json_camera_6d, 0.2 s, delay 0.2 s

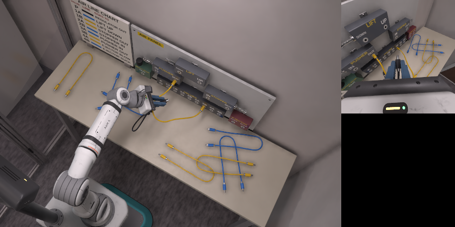R -37 -50 1500, 71 5 70, 29 89 -36, 14. Base. Camera 2536, 4 -39 -92
{"arm": {"position": [-0.037, -0.050, 1.500], "rotation": [0.640, -0.459, -0.617, 0.290, 0.887, -0.359], "gripper": 0.014}, "base": [0.000, 0.000, 0.000]}

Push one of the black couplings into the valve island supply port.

{"arm": {"position": [-0.063, -0.087, 1.396], "rotation": [0.548, -0.487, -0.681, 0.339, 0.873, -0.351], "gripper": 0.000}, "base": [0.000, 0.000, 0.000]}
